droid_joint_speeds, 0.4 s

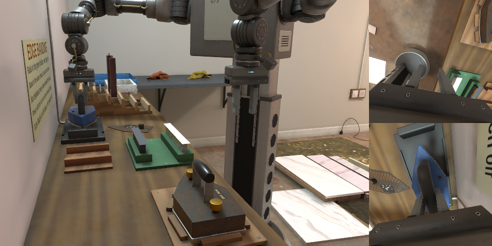R joints 102 61 -124 104 -66 0 -103, 455 -464 122, 0 0 -100, 81 -59 0, 25. L joints 107 29 -120 132 -64 -3 62, 397 208 172, 0 0 -100, 81 -58 0, 38. Torso joints 770. Camera 1179 590 367, -77 -58 -26, -60 80 1

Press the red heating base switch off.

[-0.10, 0.00, 0.01, -0.04, 0.07, -0.04, -0.04, 1.00, 0.01, -0.01, 0.00, 0.01, 0.00, 0.00, 0.02, 0.65, -0.002]
